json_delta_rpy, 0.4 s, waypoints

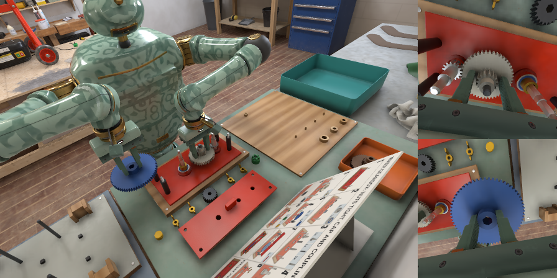R 406 -191 161, 0 0 -100, 0 -100 0, 30. L 408 33 59, 0 0 -100, 0 -100 0, 44. Base. Camera 878 -236 585, -63 41 -66, 63 77 -12

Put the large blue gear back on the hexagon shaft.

{"right": {"position": {"x": -0.7, "y": 13.0, "z": 0.6}, "rotation": {"roll": 0.0, "pitch": -0.1, "yaw": 0.0}, "grip": 0.19}, "left": {"position": {"x": 0.3, "y": 0.3, "z": 49.1}, "rotation": {"roll": -0.1, "pitch": 0.0, "yaw": 0.0}}, "base": {"forward": 0.1, "left": -0.2, "turn_left": 0.0}}
